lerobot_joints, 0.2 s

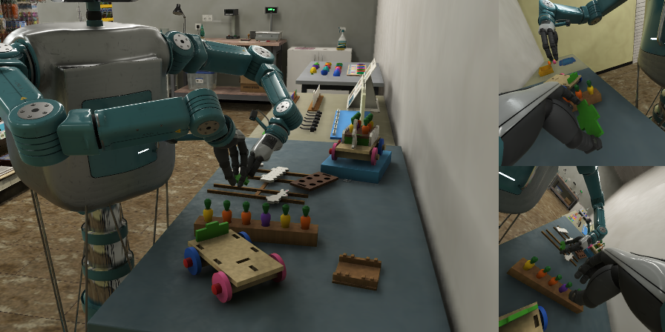R joints 79 17 -75 78 112 -63 -62, 456 59 1041, 0 24 -97, -36 91 23, 25, tips 15 27 125, 24 67 126, 7 67 126. L joints 45 80 -68 114 127 -46 -45, 311 246 946, -35 -35 -87, -55 83 -11, 50, tips 16 -4 125, 15 -94 126, 6 -45 63. Torso joints 362. Base. Camera 1151 -682 1403, -63 71 -32, 75 66 0
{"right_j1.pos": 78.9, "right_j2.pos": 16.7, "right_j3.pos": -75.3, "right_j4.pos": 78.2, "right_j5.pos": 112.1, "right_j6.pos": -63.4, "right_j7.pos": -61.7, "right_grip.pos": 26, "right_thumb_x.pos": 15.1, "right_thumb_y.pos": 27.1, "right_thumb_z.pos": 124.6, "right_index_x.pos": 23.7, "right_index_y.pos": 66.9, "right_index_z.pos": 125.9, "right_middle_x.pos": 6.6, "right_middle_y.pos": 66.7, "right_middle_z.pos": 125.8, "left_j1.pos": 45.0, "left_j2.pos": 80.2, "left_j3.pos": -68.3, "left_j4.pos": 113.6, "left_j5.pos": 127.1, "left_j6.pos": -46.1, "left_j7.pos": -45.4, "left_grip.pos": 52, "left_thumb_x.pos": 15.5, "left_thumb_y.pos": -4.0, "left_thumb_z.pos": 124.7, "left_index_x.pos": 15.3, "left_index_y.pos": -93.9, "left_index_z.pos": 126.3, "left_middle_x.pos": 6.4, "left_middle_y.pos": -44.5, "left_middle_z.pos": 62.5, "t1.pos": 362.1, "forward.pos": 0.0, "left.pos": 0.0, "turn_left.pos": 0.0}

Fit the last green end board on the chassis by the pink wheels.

{"right_j1.pos": 78.4, "right_j2.pos": 20.1, "right_j3.pos": -76.4, "right_j4.pos": 86.5, "right_j5.pos": 105.1, "right_j6.pos": -51.3, "right_j7.pos": -46.0, "right_grip.pos": 26, "right_thumb_x.pos": 15.3, "right_thumb_y.pos": 27.1, "right_thumb_z.pos": 124.6, "right_index_x.pos": 23.6, "right_index_y.pos": 67.0, "right_index_z.pos": 125.9, "right_middle_x.pos": 6.6, "right_middle_y.pos": 66.7, "right_middle_z.pos": 125.8, "left_j1.pos": 48.0, "left_j2.pos": 72.1, "left_j3.pos": -66.5, "left_j4.pos": 105.3, "left_j5.pos": 130.2, "left_j6.pos": -49.8, "left_j7.pos": -36.9, "left_grip.pos": 37, "left_thumb_x.pos": 16.1, "left_thumb_y.pos": -14.6, "left_thumb_z.pos": 124.8, "left_index_x.pos": 15.0, "left_index_y.pos": -85.0, "left_index_z.pos": 127.4, "left_middle_x.pos": 6.4, "left_middle_y.pos": -44.6, "left_middle_z.pos": 62.4, "t1.pos": 362.2, "forward.pos": 0.0, "left.pos": 0.1, "turn_left.pos": 0.0}
